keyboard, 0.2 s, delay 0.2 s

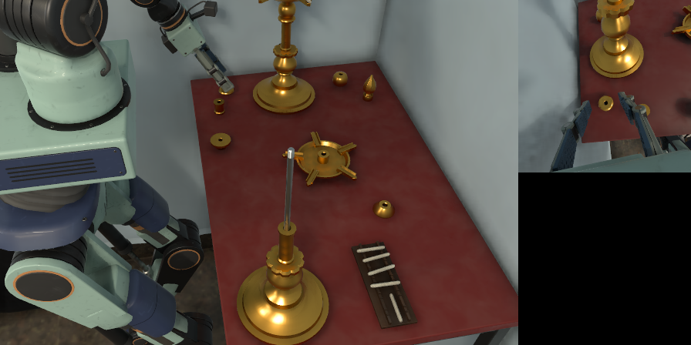R -93 695 1013, 48 86 14, 29 -1 -96, 62. Base. Camera 1466, 0 71 70, 100 0 0

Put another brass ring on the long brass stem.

-
